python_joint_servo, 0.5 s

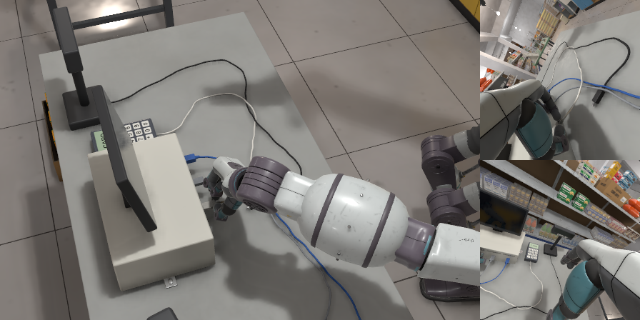R joints 147 17 -80 100 79 -98 81, 681 126 368, 0 0 -100, 100 0 0, 119, tips 21 -14 152, 30 130 154, 6 130 155. L joints 88 75 -52 98 105 -53 -69, 761 457 49, 43 8 -90, -30 95 -6, 3, tips 25 -40 134, 27 -72 135, 9 -56 79. Torso joints 335. Camera 625 1269 1152, 6 -65 -76, -100 -8 -1
right.servo_j([2.572, 0.305, -1.399, 1.746, 1.372, -1.707, 1.409])
right.gripper.move(0.119)
right.move_thumb(0.021, -0.014, 0.152)
right.move_index(0.030, 0.130, 0.154)
right.move_middle(0.006, 0.130, 0.155)
left.servo_j([1.528, 1.316, -0.899, 1.709, 1.832, -0.918, -1.196])
left.gripper.move(0.003)
left.move_thumb(0.025, -0.040, 0.134)
left.move_index(0.027, -0.072, 0.135)
left.move_middle(0.009, -0.056, 0.079)
torso.move(0.335)

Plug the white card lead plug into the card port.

right.servo_j([2.570, 0.303, -1.400, 1.742, 1.371, -1.706, 1.407])
left.servo_j([1.561, 1.279, -0.907, 1.674, 1.776, -0.977, -1.176])
left.gripper.move(0.000)
left.move_thumb(0.026, -0.057, 0.126)
left.move_index(0.030, -0.057, 0.127)
left.move_middle(0.009, -0.055, 0.079)
